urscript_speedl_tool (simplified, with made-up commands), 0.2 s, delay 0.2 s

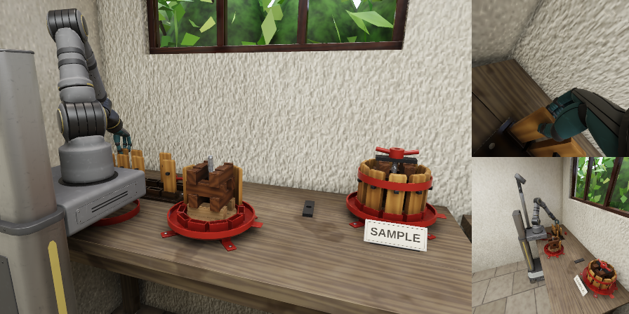R -447 307 1229, 1 100 0, 34 -1 94, 9, tips 13 27 105, 20 49 106, 5 49 106. Base. Camera 444, 0 26 97, 100 0 0

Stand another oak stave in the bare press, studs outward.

speedl(in_tool([0.000, 0.006, -0.088, 0.07, 0.00, 0.04]), a=5)
rq_move(255)
set_thumb([0.000, 0.000, 0.000])
set_index([0.000, 0.000, 0.000])
set_middle([0.000, 0.000, 0.000])
set_base([0.000, 0.000, 0.00])
